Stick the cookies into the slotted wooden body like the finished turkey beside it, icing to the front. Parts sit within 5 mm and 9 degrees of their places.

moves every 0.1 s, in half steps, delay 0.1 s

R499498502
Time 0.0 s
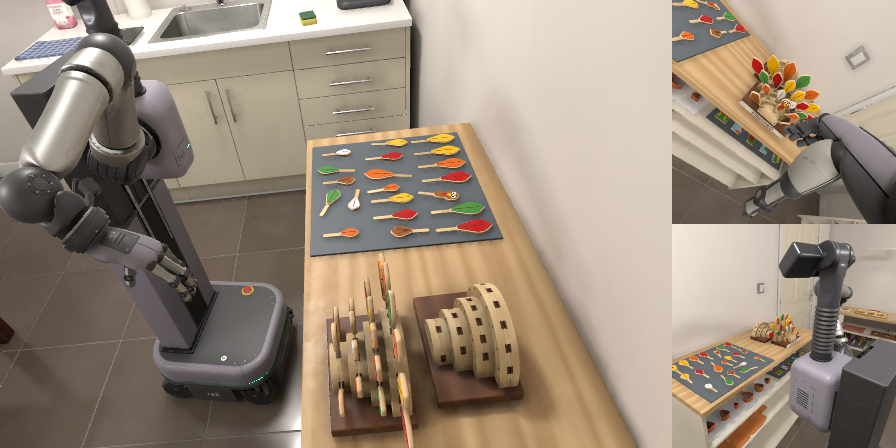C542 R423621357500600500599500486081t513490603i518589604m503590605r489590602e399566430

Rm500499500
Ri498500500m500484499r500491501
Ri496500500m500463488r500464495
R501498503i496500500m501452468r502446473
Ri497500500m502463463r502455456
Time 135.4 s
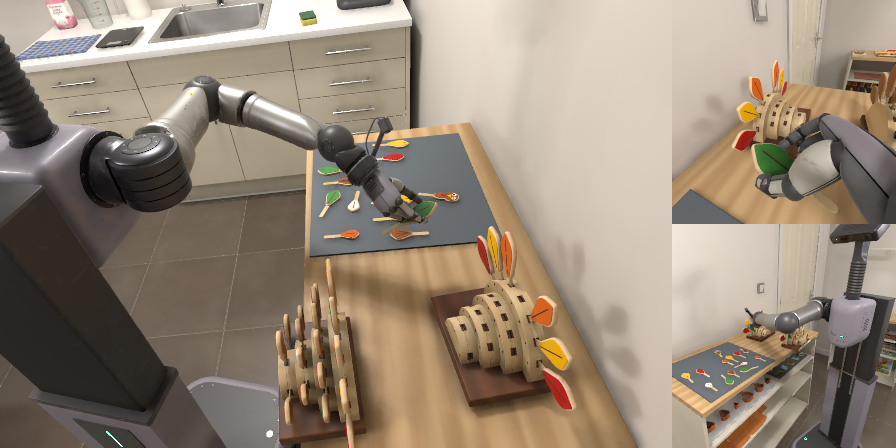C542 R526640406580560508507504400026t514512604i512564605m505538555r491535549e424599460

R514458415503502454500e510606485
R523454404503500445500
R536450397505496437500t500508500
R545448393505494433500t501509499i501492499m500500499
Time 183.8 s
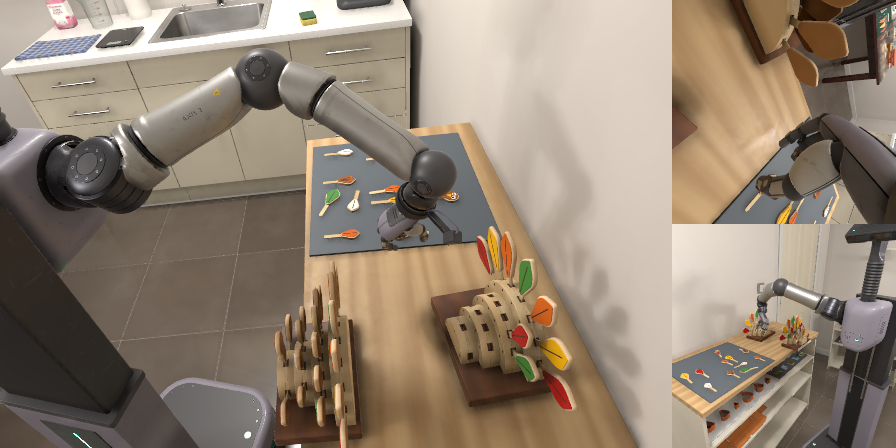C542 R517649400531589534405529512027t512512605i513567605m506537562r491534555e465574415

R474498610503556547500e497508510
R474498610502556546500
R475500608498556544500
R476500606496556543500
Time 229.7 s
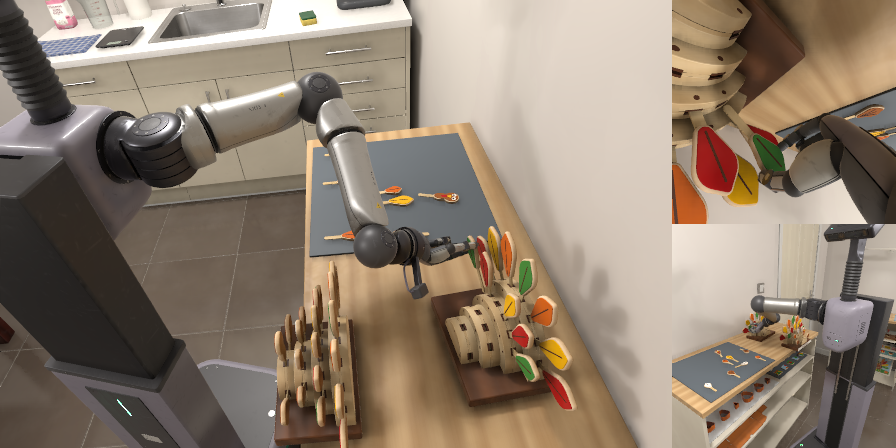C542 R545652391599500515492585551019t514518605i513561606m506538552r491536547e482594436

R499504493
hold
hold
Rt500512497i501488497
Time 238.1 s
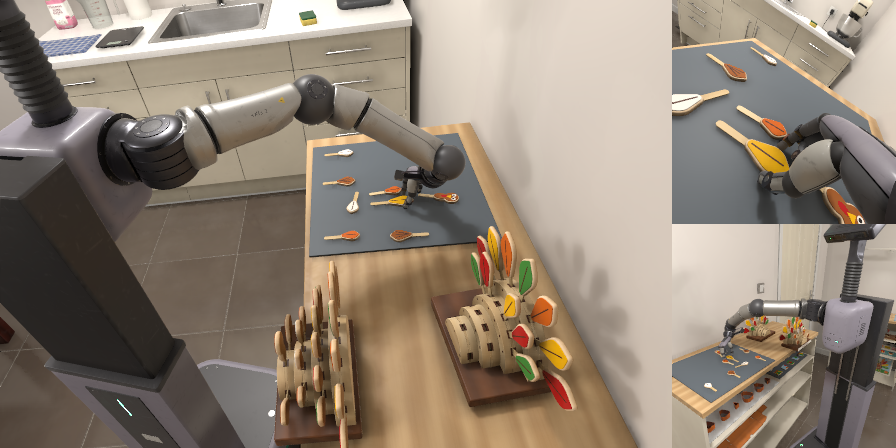C542 R524675459466594500499500600019t513517604i513561606m505537562r491534555e479597442

R498500499t501512498i501488497m500500497
Rm500500497r500500498
Rr500500498
Rm500500497r500500498
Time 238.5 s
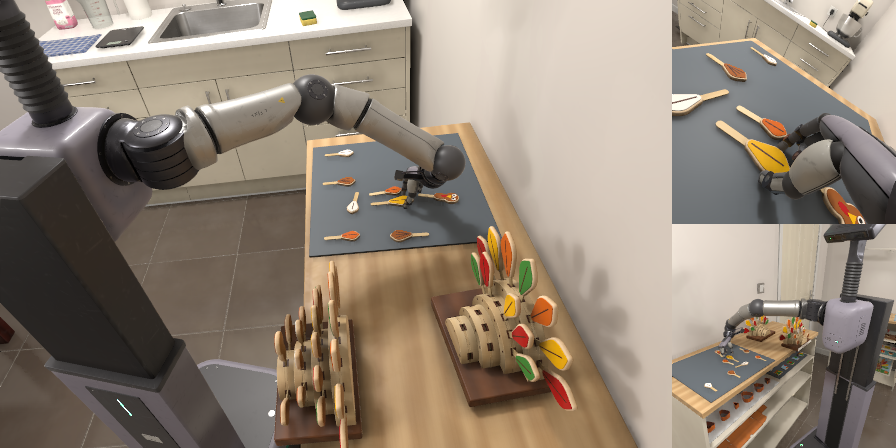C542 R524675458466594500499500600019t513517604i513560605m505537558r491534552e479598442

hold
Rm500500498r500501498
Rm500500498
R498494499
R498486499m500501498r500501498
R497474501t501511498i501491498
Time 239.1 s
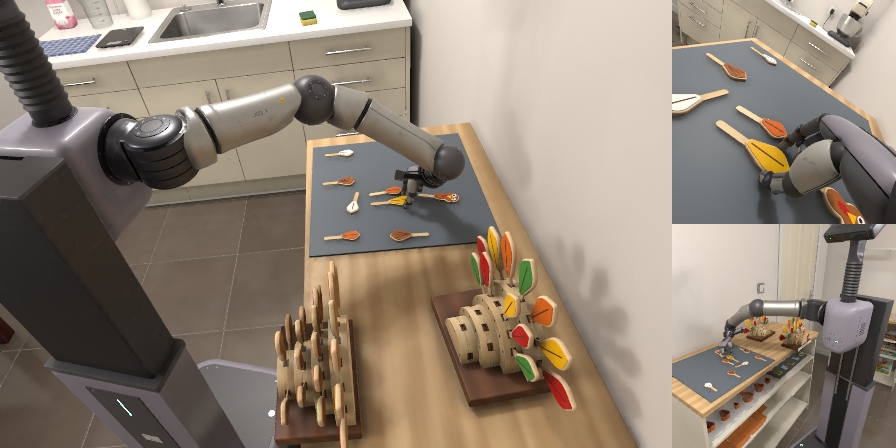C542 R524675458466594500499500600019t513517604i513560605m505537554r491535549e479597442

R497464501t500507499i500494499
R497454501t500506499i500496499m500500501r500500501
R497448496499500497500m500500502
R496444480499498488500i501495499r500499502
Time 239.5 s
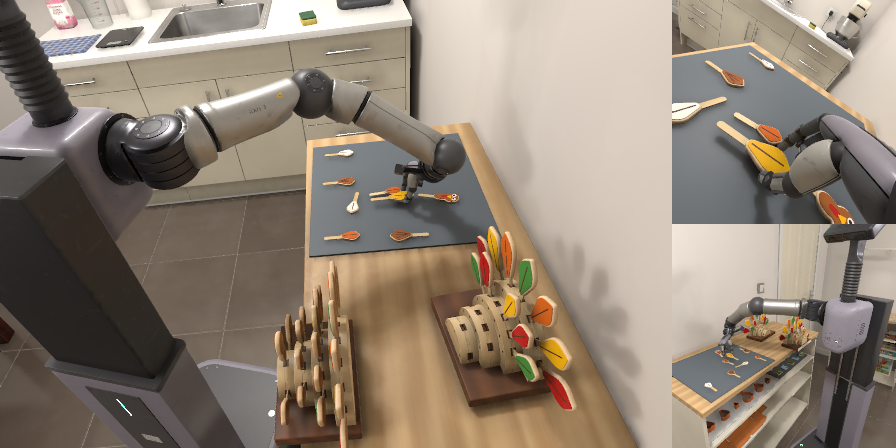C542 R524669458466594500499500600020t513517604i512561605m505538553r491536548e478593444

R496444460499496475500m500500502
R493444438498492459500
R493444420498490445500i501493499
R494444405497488438500t500508499i501492499
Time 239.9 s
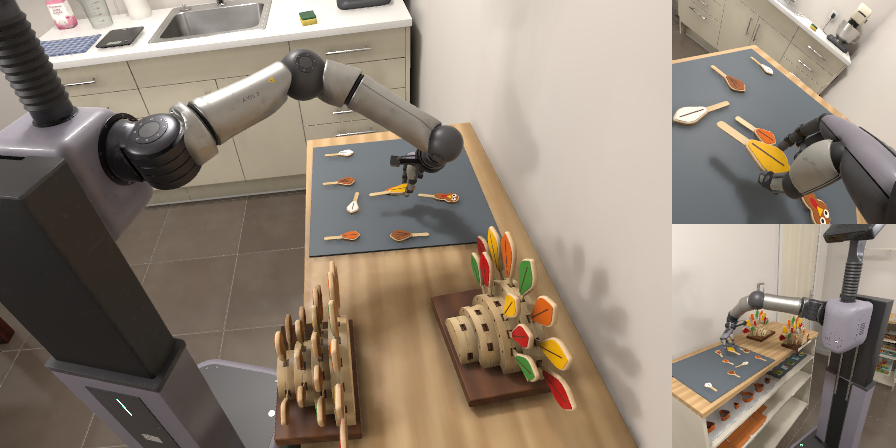C542 R525661452480598499497501600020t513517604i512561605m505538556r491535549e474582448

R497442391497488436500t500509499i501490499m500500499r500501499
R498442383496488437500t500510498i501489498m500500498r500501498
R499442377495488439500t501511498i502488498
R500446375496488442500t501512497i502488497m500500498
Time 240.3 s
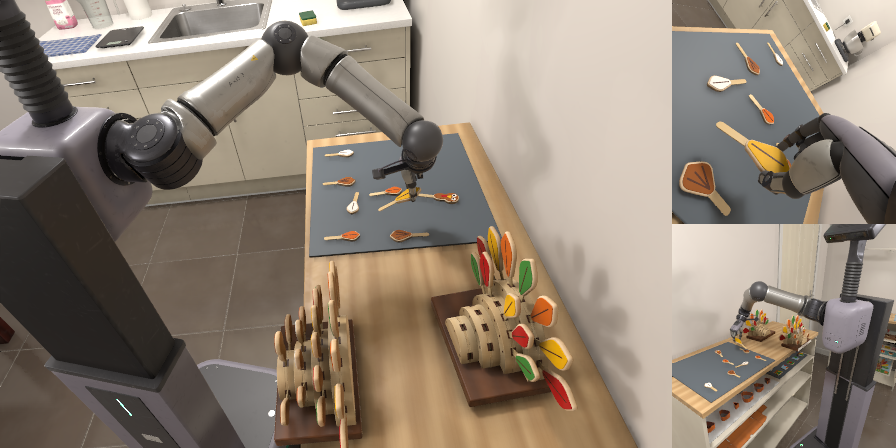C542 R526652435515599497491504600019t513517604i512560605m505538554r491536548e469572449

R504448372496490442500t501512498
R506450371497490445500
R508452372497490445500
R511454371497490445500t501511498i501491498
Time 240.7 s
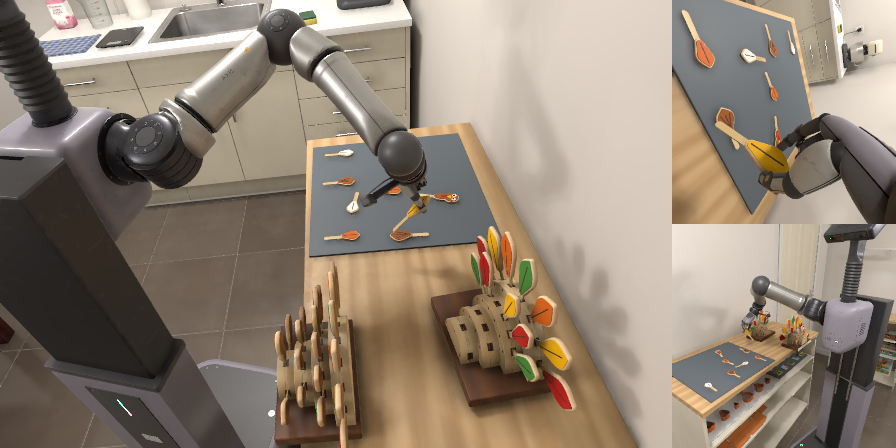C542 R528643414546589497488509599019t513517604i513560605m505538553r491536547e472568443

R515458373496488442500t501509498i500492498
R520460371497488440500t501506499i500495499
R523466373496488437500m500500502r500500501
R531472377496488437500
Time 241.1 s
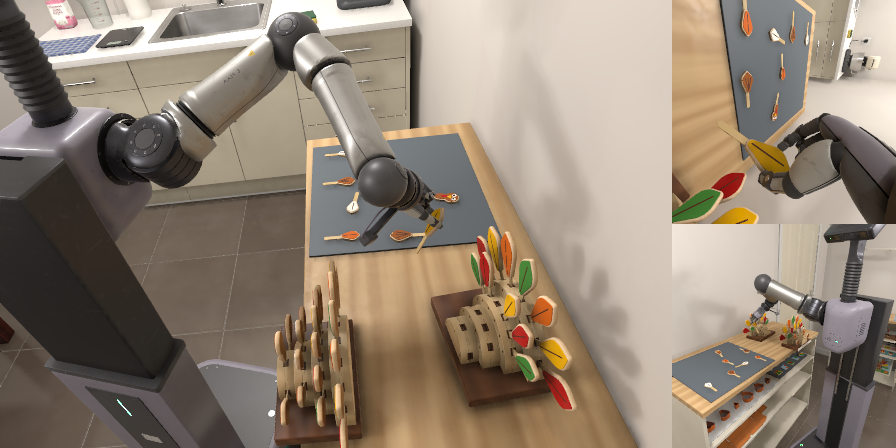C542 R531636394571570500486515598020t513517604i512561605m505538553r491536547e479569430

R534480383496490437500m500500502r500499502
R543488396497490445500
R548496410497492453500t500506499m500500501
R551506434497496470500t500507499i501493499
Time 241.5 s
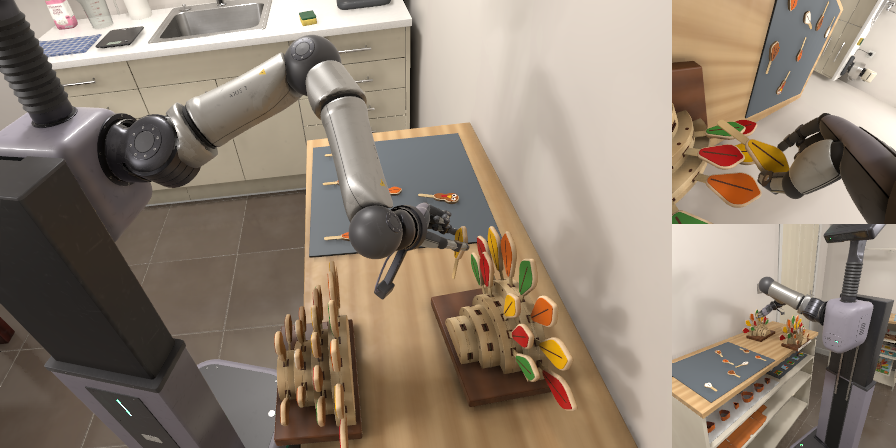C542 R538632375590543504486521597020t514517604i512561605m505538555r491535549e486575414

R548514457t500509499i501491499m500500499r500501499
R540516478499500493500t500510498i501490498
R531514491t500506499i501494499
Rt500505499
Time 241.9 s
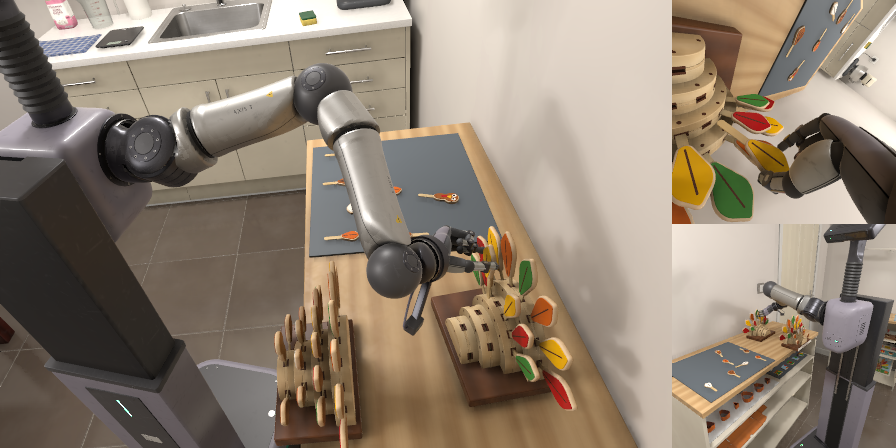C542 R546634368594534505486524596019t513517604i512561605m505538554r491536549e487580406

Rm500500501r500499501
hold
hold
hold
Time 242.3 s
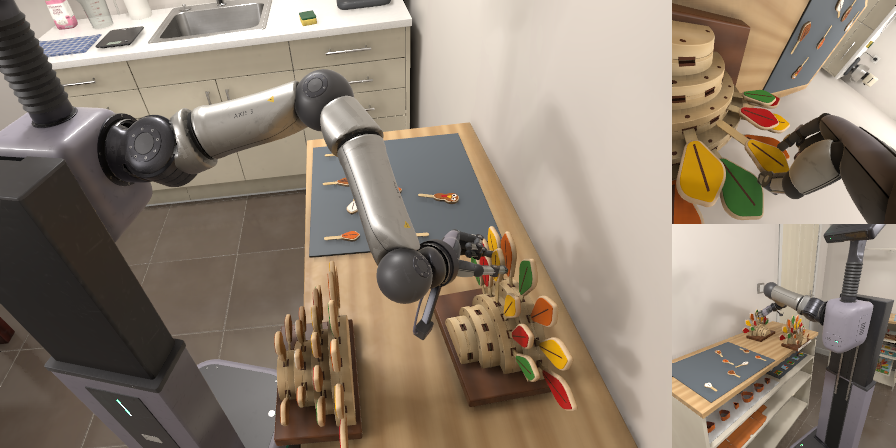C542 R548635367594534505487524596020t513516604i513561605m505538555r491535549e487580406

hold
R499498502
R500498504
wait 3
R497498501
hold
R497500501
R497502501499500497500
R497506501
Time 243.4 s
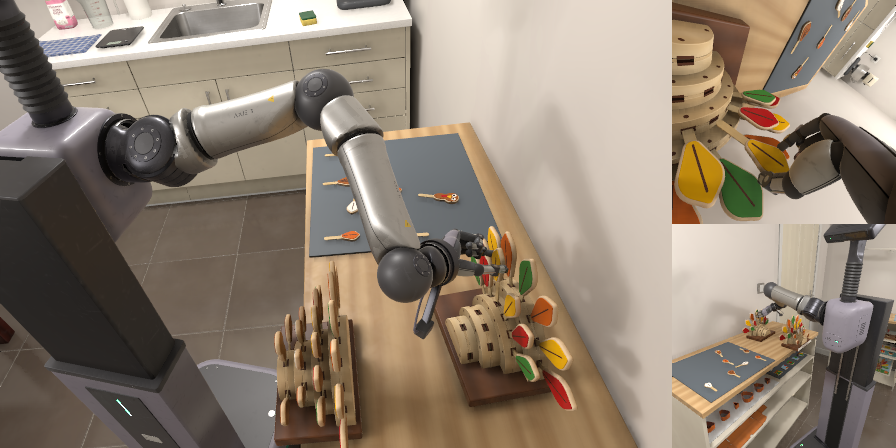C542 R548635368594534505487524596020t513516604i513561605m505538555r491535549e487580406

R498510499
R498512499
hold
hold
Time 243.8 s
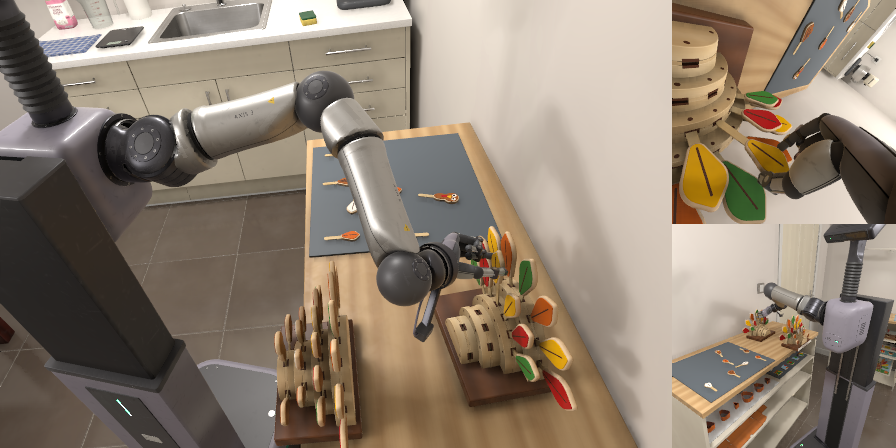C542 R548637367594533505487524596020t513516604i513561605m505538555r491535549e488581405

hold
hold
R498508499
R499520497497500501500
R500528496
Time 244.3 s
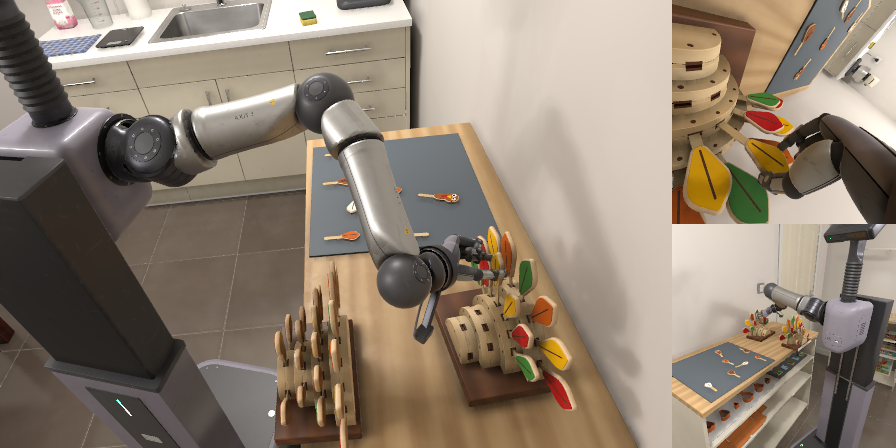C542 R548638367594533504487524596020t513516604i513561605m505538555r491535549e488582404

R500530496
R500524496
R499514497t500505499i501496499m500500501
R499506497t500502500i500499500m500500501
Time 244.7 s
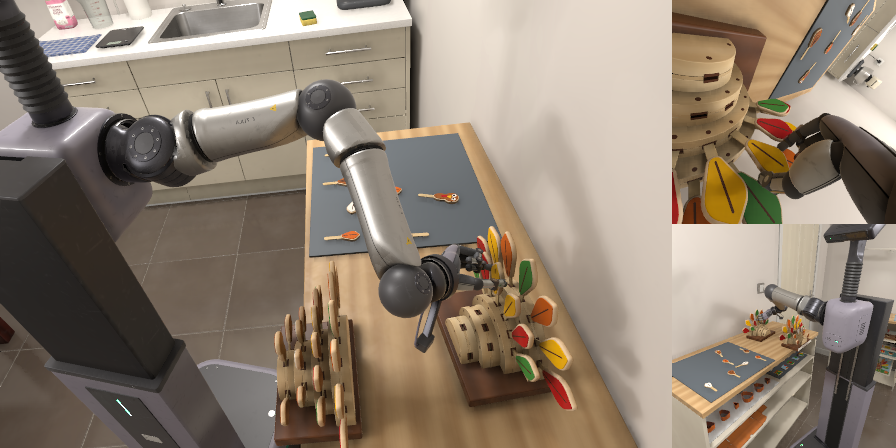C542 R548642366594533504487525596020t513516604i513561605m505538555r491535549e488583403

Rt500499500i500501500m500500499
Rt500497500i500502500m500500499
R498498499t500497500i500502500
Ri500502500
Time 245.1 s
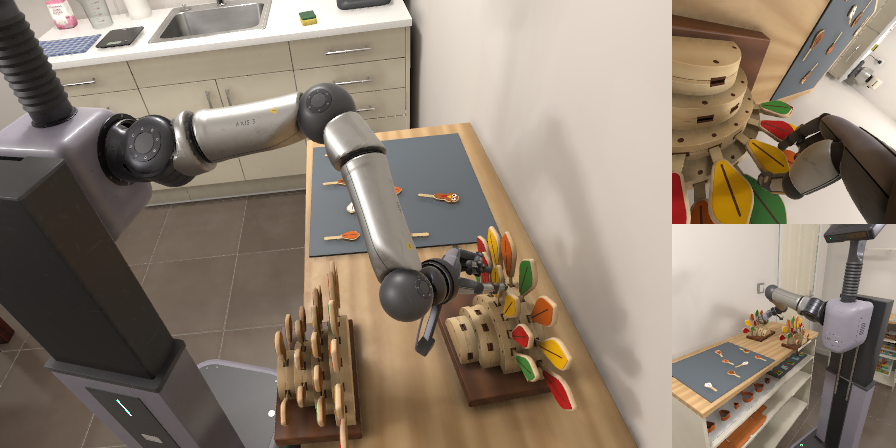C542 R548643366594533504487525596023t513515604i513563605m505538555r491535549e488584402

Rt500499500i500502500m500500502r500500501
R496494504m500499504r500499503
R495490506m500499505r500499504
R486484506m500500505r500499504
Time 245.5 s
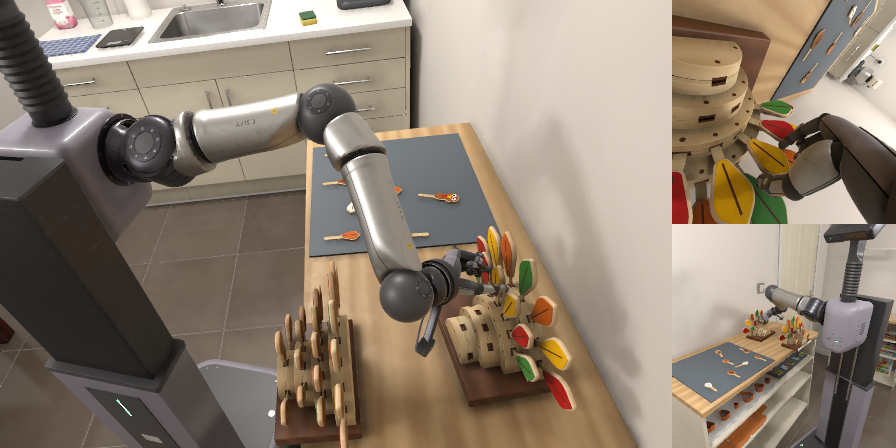C542 R548643366594533504487525596025t513514604i513565605m505537558r491534551e488584403

R477480506r500500503e498482508
R468468511m500500502
R462456521
R456452547501500503500
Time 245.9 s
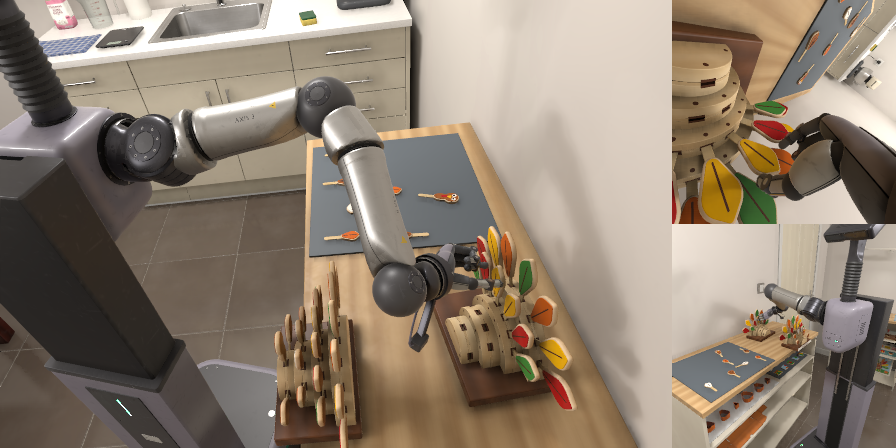C542 R545639367594533504487525596025t513513604i513565605m505537562r491534555e487580405

R450456573500500509500t499501500i500499500
R448472604501502521500r500500501
R447488623501506534500
R451502634504508542500
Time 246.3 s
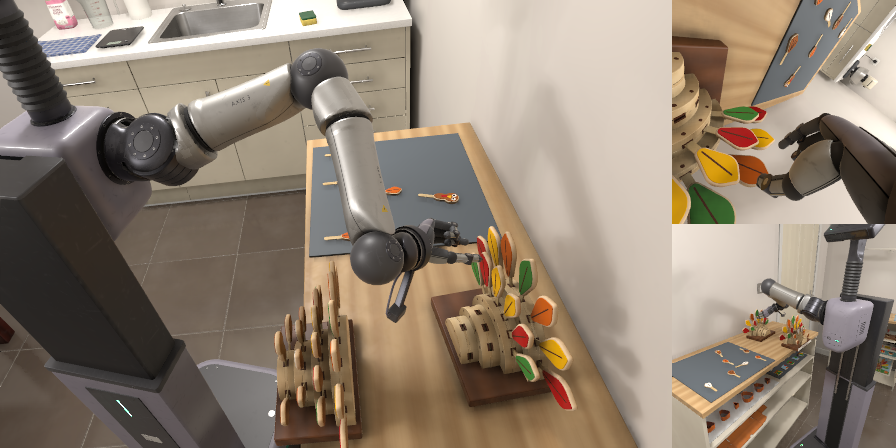C542 R537633378592539503486524596024t512514604i513564605m505537562r491534555e484571420

R452512639503508547500
R455518639503508547500
R453520638502508546500
R454520636501508543500
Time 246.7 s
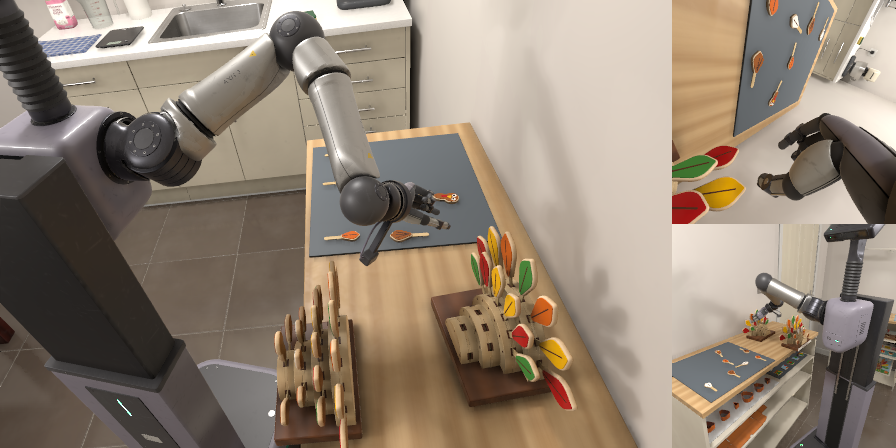C542 R530636400580560500486519597023t512514604i513564605m505537562r491534556e473565438

R454522636502506541500
R454522636502506541500
R454524636503506539500
R454524636501506538500
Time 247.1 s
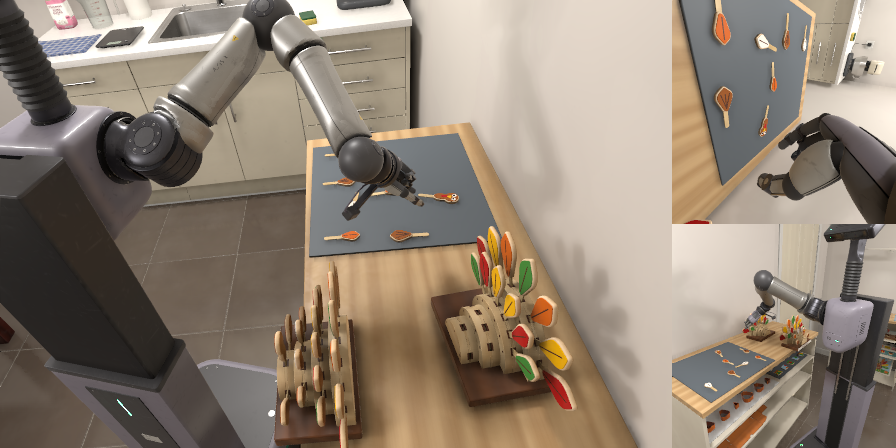C542 R522640422563577498486515598023t512514604i513564605m505537562r491534556e461562452

R454524636502506537500
R454524636502506537500
R454524636504506538500
R456524637504508538500
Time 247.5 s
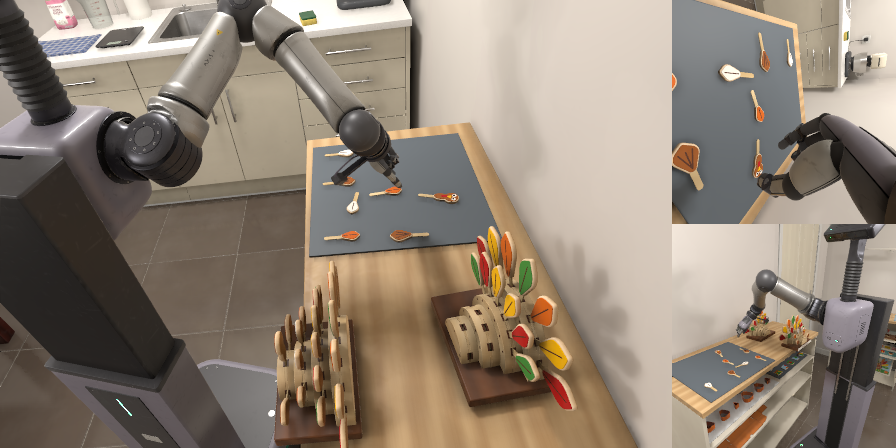C542 R515645444546589496487511598023t512514604i513564605m505537562r491534556e449562460

R457524635502508537500
R457526635501508538500
R455526634503506539500
R455526634503508539500
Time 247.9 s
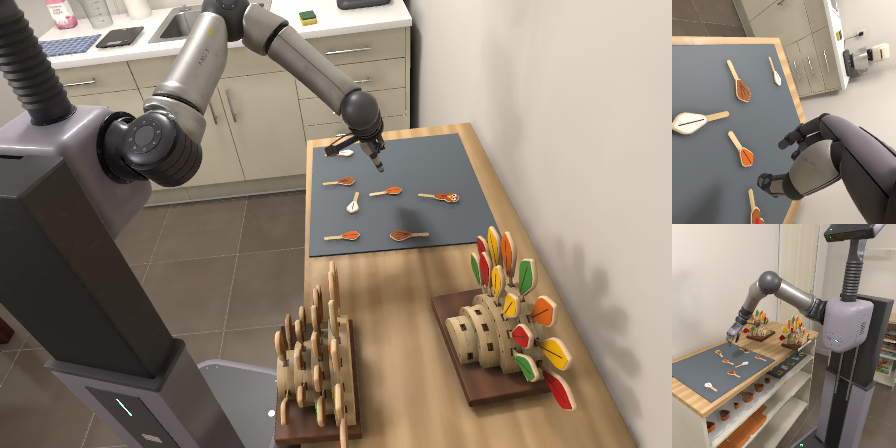C542 R507649466526596495489508599023t512514604i513564605m505537562r491534556e443563464

R457524635504508542500
R457526635503508544500
R457526635503508547500
R460526634503510548500
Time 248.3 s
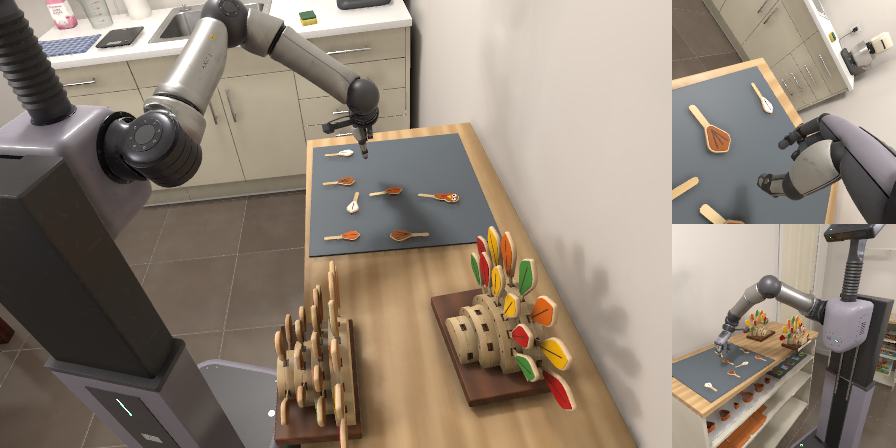C542 R500654488503600496491504600023t512514604i513564605m505537562r491534556e443569466

R461528631503512551500
R467532620503510548500
R471536602504508542500
R479538572504506529500
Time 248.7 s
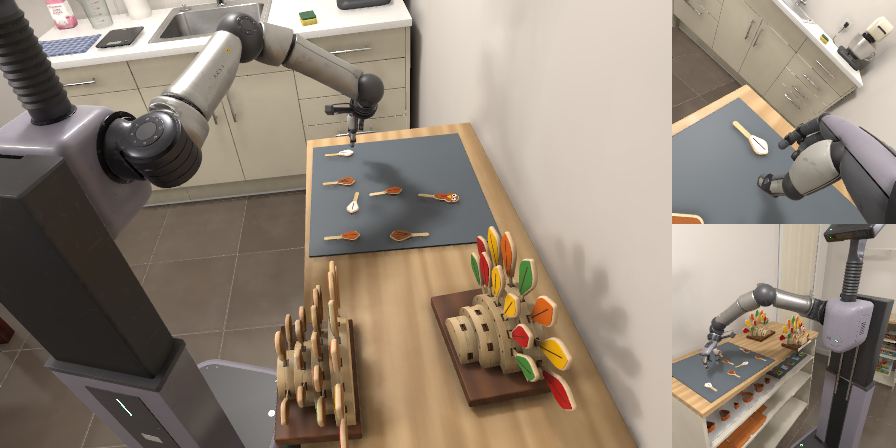C542 R493659509475597498496501600023t512514604i513564605m505537562r491534556e449579467

R487538545503504517500
R491526522
hold
R497504501
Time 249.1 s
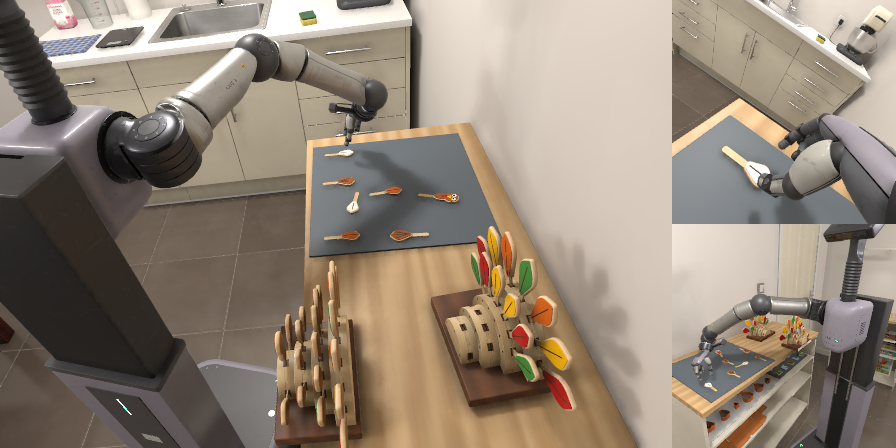C542 R491665517466594499498500600023t512514604i513564605m505537562r491534556e452586467

hold
hold
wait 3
R497496496
hold
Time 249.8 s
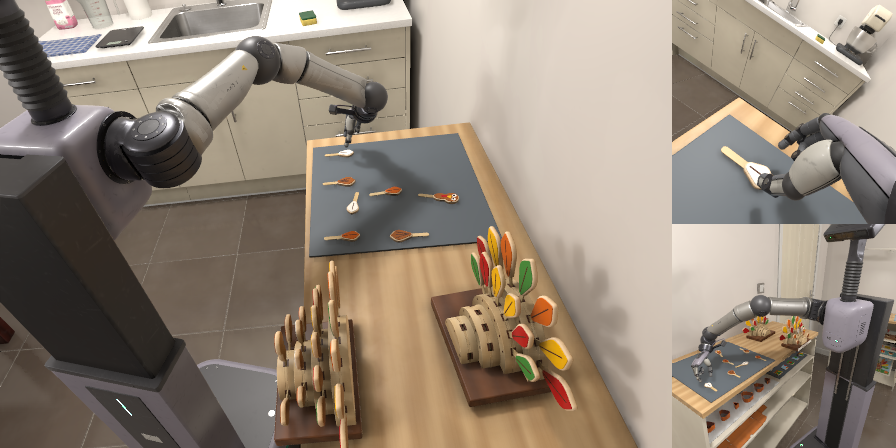C542 R491665517466594499498500600023t512514604i513564605m505537562r491534556e452586467

hold
hold
R499518493500502500500
R501538489
R501548489
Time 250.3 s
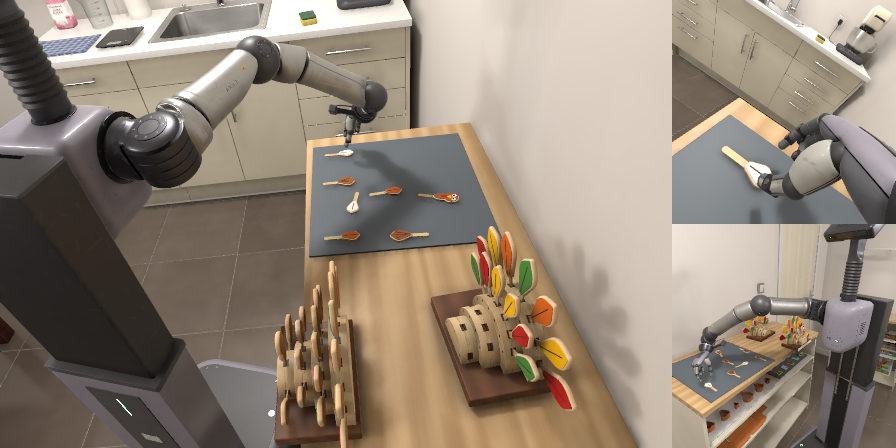C542 R491666516466594499498500600023t512514604i513564605m505537562r491534556e453587467

R499544493
R499532497
R497522496
R498512499
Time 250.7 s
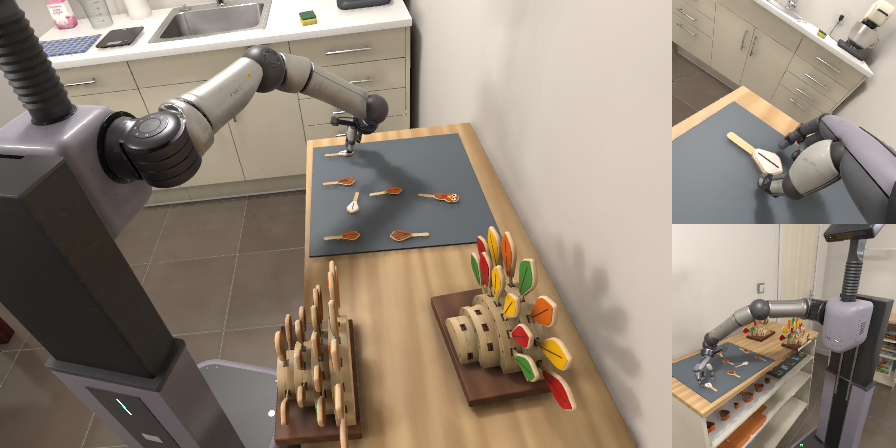C542 R492673515465594500499500600023t512514604i513564605m505537562r491534556e454592467

hold
R498502499
hold
Rt500504500i500496500
Rt500505500i500495500
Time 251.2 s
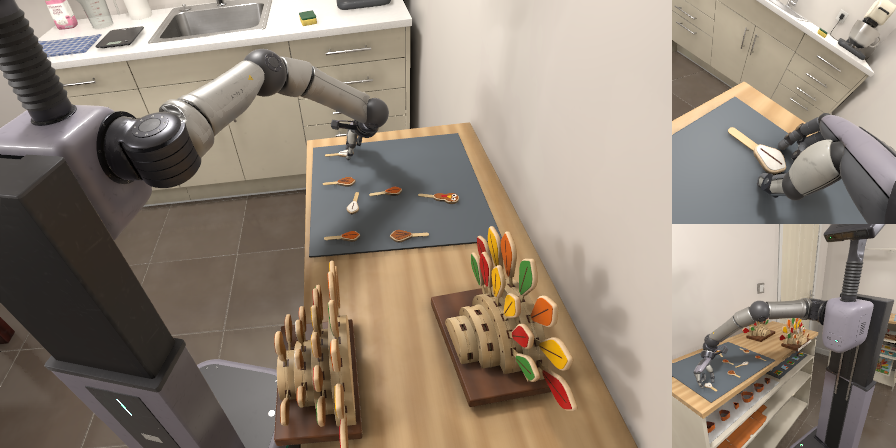C542 R492675515465594500499500600023t512514604i513564605m505537562r491534556e454593467

Ri500495500
Rt500505500i500495500
Rt500504500i500495500
Rt500504500i500494500
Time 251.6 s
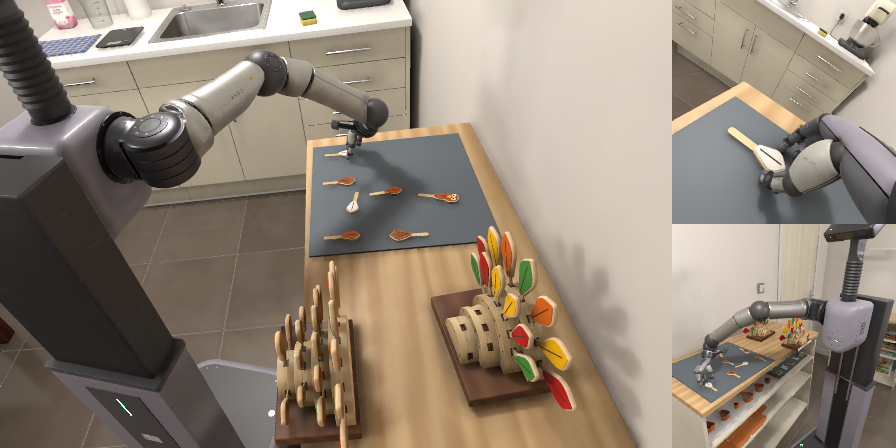C542 R492675515465594500499500600016t513519605i513559606m505537562r491534556e454593467

Rt500503499i501496499
Rt500508498i501492498m500500498r500500498
Rt501512497i502489496m500500497
Rt500508498i500493498r500500497
Rt500504499i500497499m500500497
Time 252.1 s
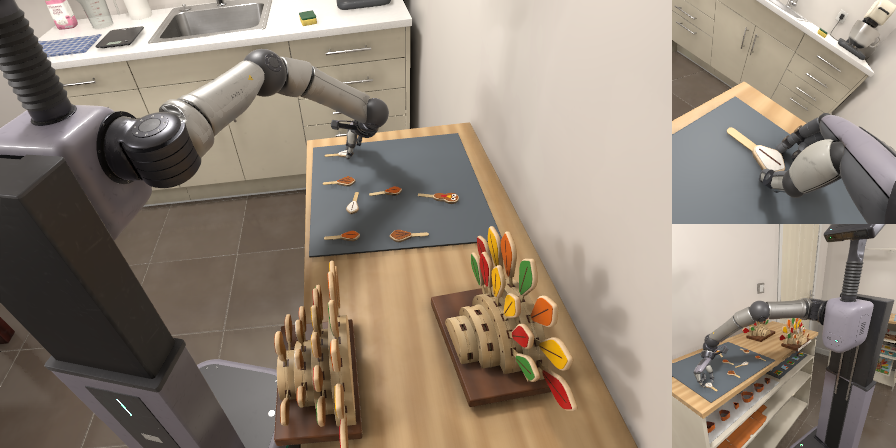C542 R492675515465594500499500600015t513519604i513557605m505537560r491534554e454593467

Rm500500497r500500498
Rr500500498
Rr500500498
hold
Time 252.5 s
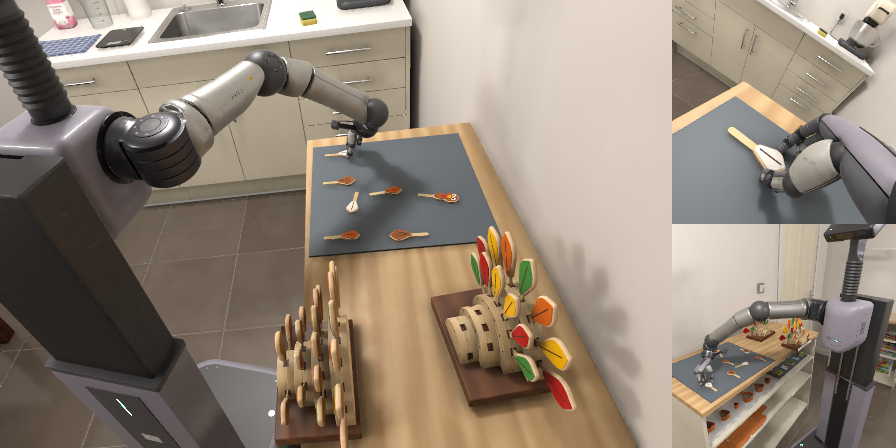C542 R492675515465594500499500600015t513519604i513558605m505537556r491534551e454593467

R498496499
R498490499
R498480499
R496468498
R496458498
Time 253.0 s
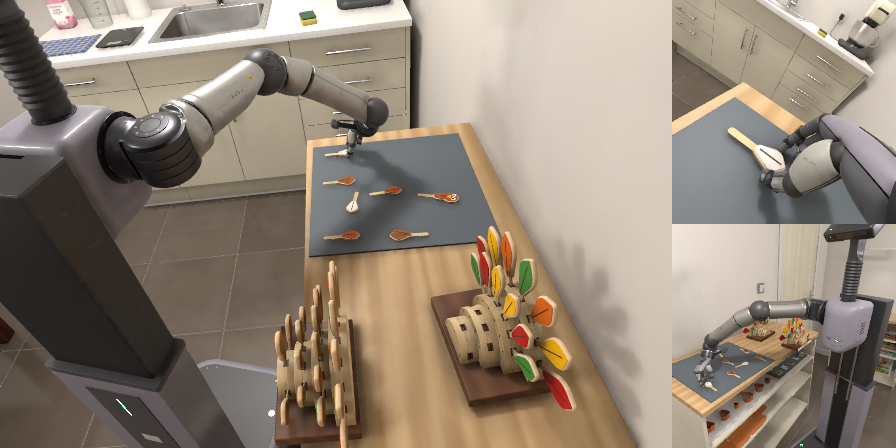C542 R492673515465594500499500600015t513519604i513558605m505537556r491534551e454591467

R496450498
R501440489500500496500
R505430473498498490500
R510424445497496479500
